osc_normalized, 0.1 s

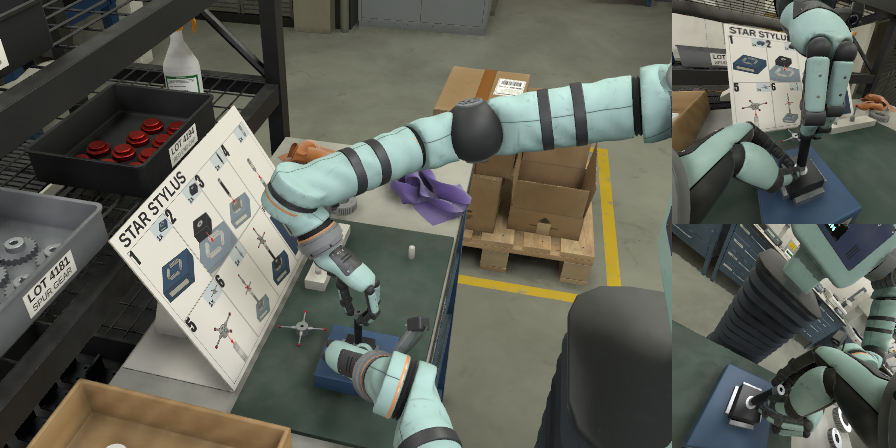R 457 -12 987, 0 1 -100, -93 37 1, 10, tips 13 28 104, 20 50 106, 6 50 105. L 455 6 927, 1 -75 -67, -100 -1 0, 0, tips 15 -32 104, 14 -45 104, 5 -37 61. Base. Camera 284 649 1649, 24 -77 -59, -96 -28 -2

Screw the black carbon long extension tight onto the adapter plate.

[-0.001, -0.001, 0.003, 0.005, -0.006, -0.027, 0.96, 0.000, 0.009, 0.000, 0.000, 0.000, 0.000, 0.000, -0.011, 0.000, 0.000, 0.000, 0.000, 0.000, 0.000, 0.000, 1.00, 0.000, 0.000, 0.000, 0.000, 0.000, 0.000, 0.000, 0.000, 0.000, 0.000, 0.000, 0.000]
